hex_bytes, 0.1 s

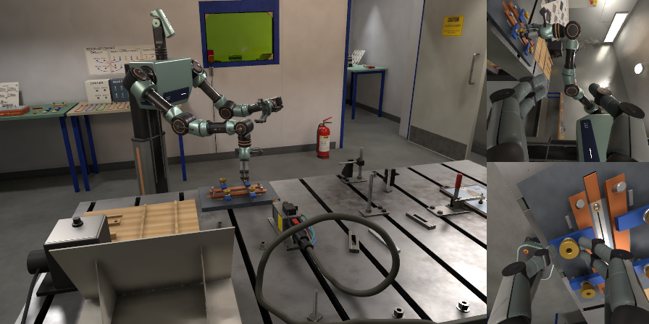R -12 636 1564, 0 100 0, -13 0 -99, 32, tips 0 -25 145, 12 24 146, -12 24 147. L 60 413 1905, -52 4 -86, -8 -100 0, 64, tips 0 41 146, 12 -40 147, -12 -40 147. Base. Camera 707, -1 34 94, 100 4 0

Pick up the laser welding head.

7FB7F68007FF80253CBE48008008008008008008008008008008008008008008007E5800800800800800800800800800800800800
